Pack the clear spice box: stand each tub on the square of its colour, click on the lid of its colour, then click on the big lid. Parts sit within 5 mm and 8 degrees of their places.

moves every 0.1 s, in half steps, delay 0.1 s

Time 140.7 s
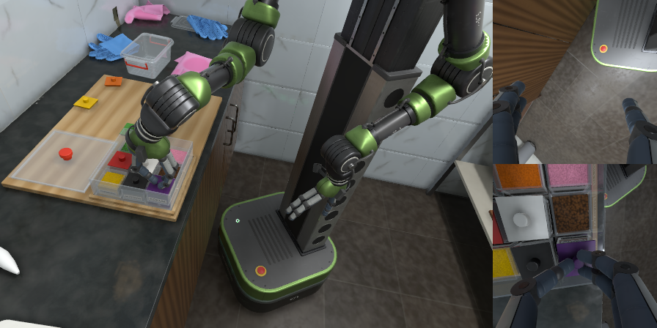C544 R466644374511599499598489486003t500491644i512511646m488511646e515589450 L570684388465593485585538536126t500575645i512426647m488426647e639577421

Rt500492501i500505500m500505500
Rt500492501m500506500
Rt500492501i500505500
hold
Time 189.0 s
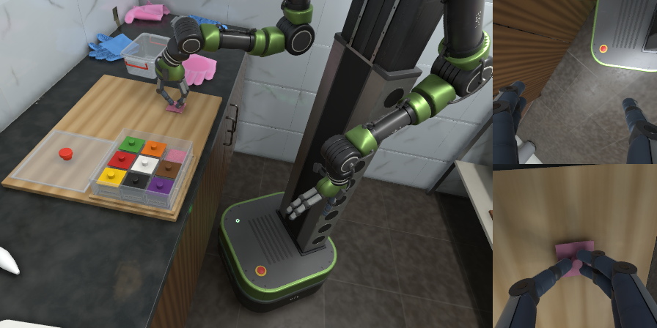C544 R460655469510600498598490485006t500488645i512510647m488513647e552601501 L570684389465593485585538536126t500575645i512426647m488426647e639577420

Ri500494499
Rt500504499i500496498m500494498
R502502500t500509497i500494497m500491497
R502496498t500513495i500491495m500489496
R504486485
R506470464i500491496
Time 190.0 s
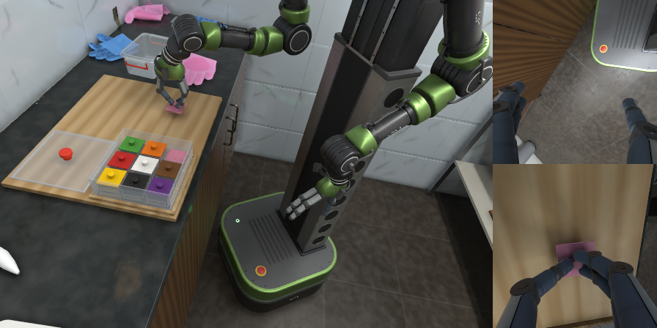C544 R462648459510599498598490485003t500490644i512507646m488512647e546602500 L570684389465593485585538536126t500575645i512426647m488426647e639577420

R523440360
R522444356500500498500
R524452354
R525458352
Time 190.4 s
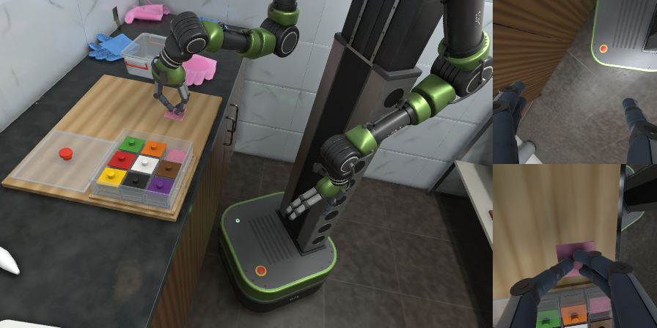C544 R466638436510599499598490485003t500490644i512507646m488512647e534603492 L570684388465593485585538536126t500575645i512426647m488426647e639577420

R524470356i500494497m500489495
R524482368
R518496391
R515508420
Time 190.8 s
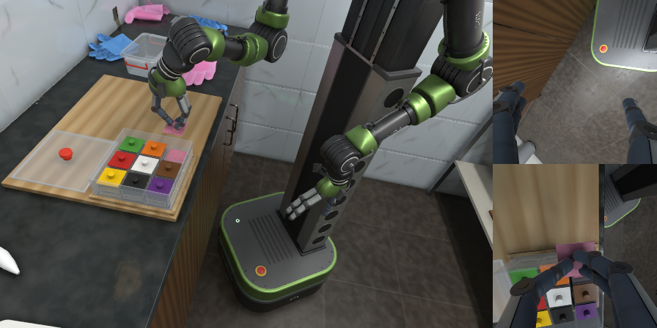C544 R469634415510599499598490484002t500490644i512507646m488512647e527601481 L570684388465593485585538536126t500575645i512426647m488426647e639577420

R508514452
R504510477
hold
hold
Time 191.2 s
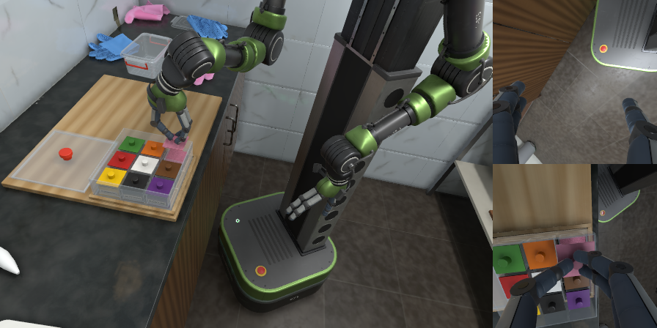C544 R471635404511599499598489485002t500490644i512507646m488512647e525600474 L570684388465593485585538536126t500575645i512426647m488426647e639577420

hold
R498518500505498493500
R494536499511496484500
R496546501513496482500
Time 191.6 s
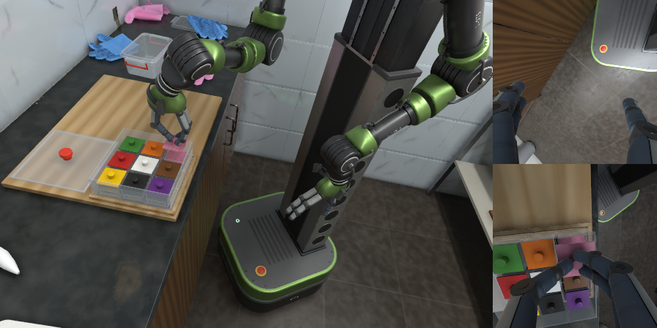C544 R471637404512599500598488485002t500490644i512507646m488512647e524600474 L570684388465593485585538536126t500575645i512426647m488426647e639577421

R498542500510498486500
R500530502
R500520502
R498510500
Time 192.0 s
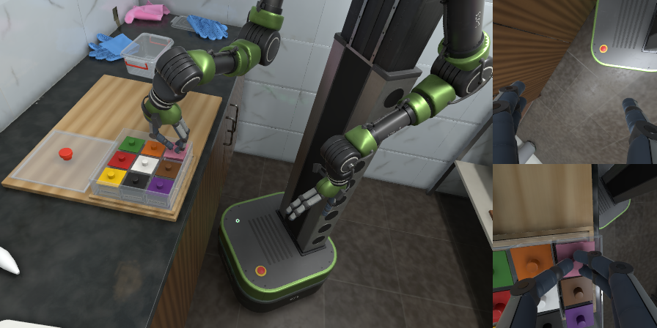C544 R470644404520598505597481485002t500490644i512507646m488512647e522599471 L570684388465593485585538536126t500575645i512426647m488426647e639577420

R496506499
R498506498493500507500
R502510502490500514500
R507514505487500516500
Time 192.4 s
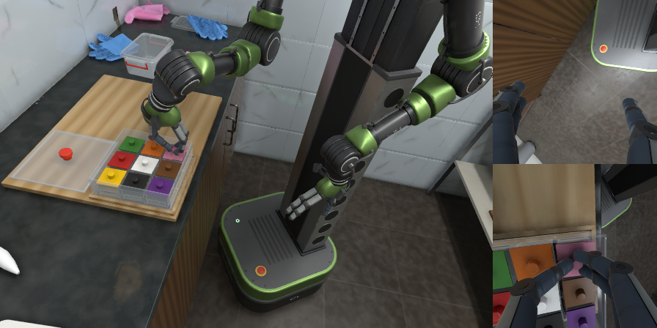C544 R470645404517599503598484486002t500490644i512507646m488512647e523599472 L570684388465593485585538536126t500575645i512426647m488426647e639577420

R509518507489500516500
R507524507
R505532505
R505538503i500494498m500487495
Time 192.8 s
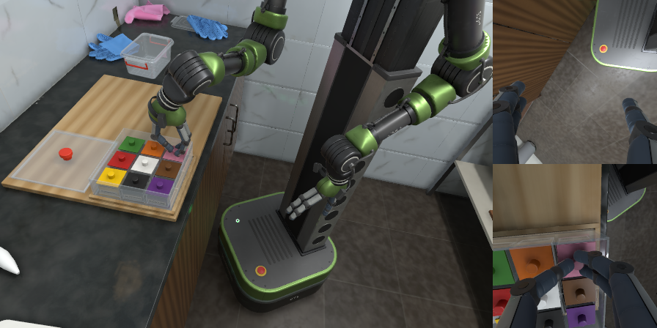C544 R470646404509600497599491486002t500491643i512507645m488513646e526600476 L570684389465593485585538536126t500575645i512426647m488426647e639576420

R505542503i500492497m500488496
R505542503
hold
hold
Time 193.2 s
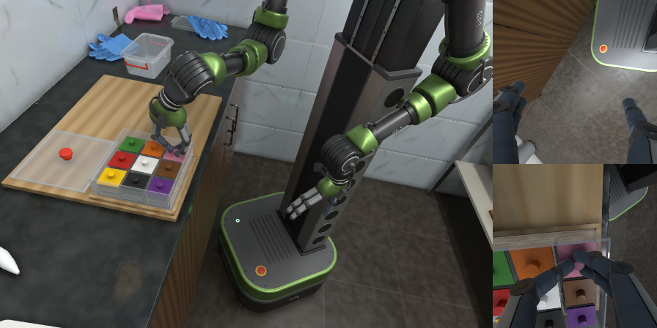C544 R470646404509600497599491486002t500491642i512507645m488513646e526600476 L571684389465593485585538536126t500575645i512426647m488426647e639577420

hold
R505522503
R505504503
R505488503
R505478503
R503476504
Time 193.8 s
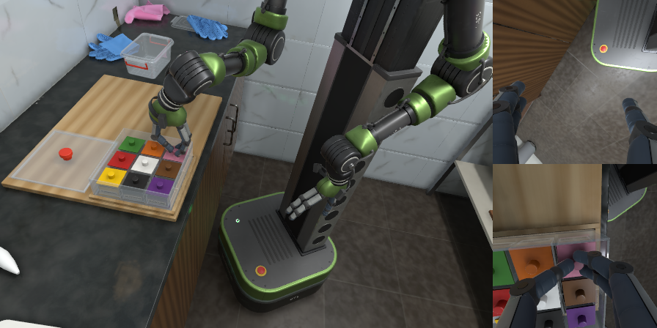C544 R470646404510600498599490486002t500490644i512506645m488512646e526601476 L570684388465593485585538536126t500575645i512426647m488426647e639577421

hold
hold
hold
hold
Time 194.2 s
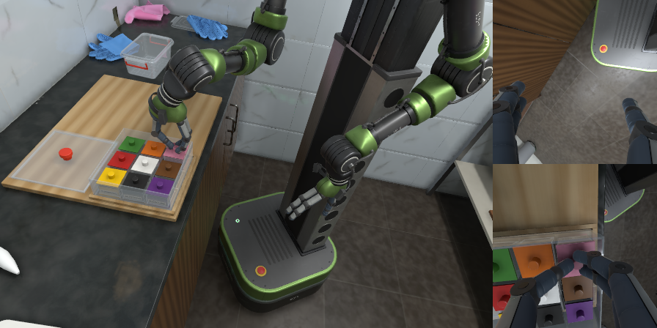C544 R471643404510599498599490486002t500490644i512506646m488512647e526600476 L570684388465593485585538536126t500575645i512426647m488426647e639577421

hold
R500506500
R502512502t500508497i500495498m500492497
R502516502t500503499i500498499m500497499
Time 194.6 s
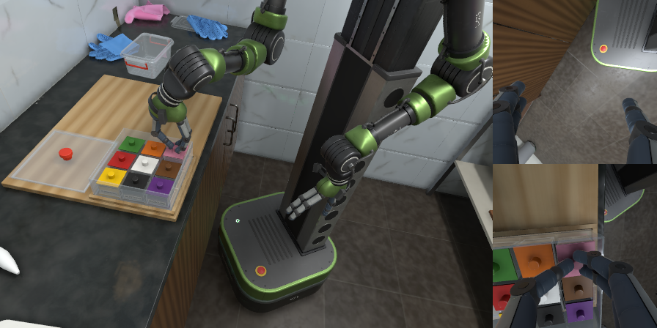C544 R470643404510599498599490486002t500490644i512506646m488512647e526600476 L570684388465593485585538536126t500575645i512426647m488426647e639577421

R502514502t500499500i500501500m500501500
Rt500498500i500502500m500502500
R500504500t500497500i500503500m500503500
Rt500496500i500504500m500503500
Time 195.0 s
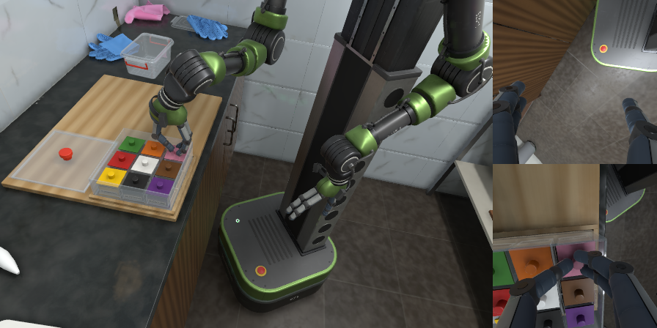C544 R471645404510599498599490486005t500489644i512508646m488515647e526600476 L570684388465593485585538536126t500575645i512426647m488426647e639577421

Ri500504500m500503500
hold
hold
Rt500502502i500497501m500495500
